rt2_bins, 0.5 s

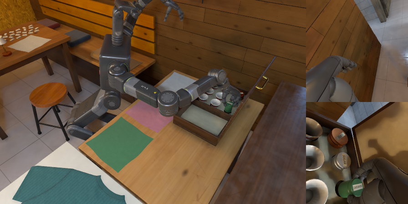R 672 -299 93, 2 -18 -98, 99 14 0, 33, tips 15 23 124, 24 71 125, 7 71 125, -10 43 56, -22 41 51. L 420 320 351, 0 0 -100, -100 0 0, 96, tips 15 12 123, 21 -106 124, 4 -106 125, -13 -107 122, -28 -104 102. Base. Camera 210 -1150 899, 2 75 -67, 100 -5 -2

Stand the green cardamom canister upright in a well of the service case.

0 129 129 114 128 129 129 205 128 128 128 128 128 128 128 128 128 128 128 128 128 128 128 128 128 128 128 128 128 0 128 128 128 128 128 128 128 128 128 128 128 128 128 128 128 128 128 128
